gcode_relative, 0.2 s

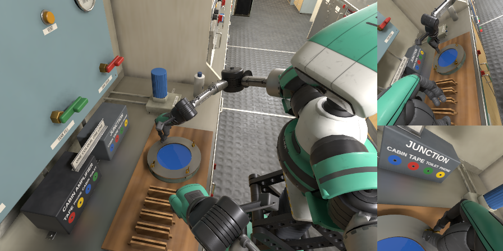R 531 -140 61, 0 0 -100, 80 -60 0, 0, tips 36 37 124, 20 58 127, 6 43 74, -10 40 66, -21 39 59. L 364 254 220, 0 0 -100, -46 89 0, 25, tips 15 -27 124, 23 -67 126, 6 -68 125, -10 -40 66, -22 -39 59. Base. Camera 366 493 722, 8 -73 -68, -99 -14 4

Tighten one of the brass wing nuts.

T1 G91 G1 X-0.1 Y-0.7 Z-0.1 A-0.5 B-0.1 C-2.6 S0.0
T1 M100 (thumb) -0.3 2.2 -1.0
T2 G91 G1 X0.0 Y0.0 Z0.0 A0.0 B0.0 C0.0 S25.3
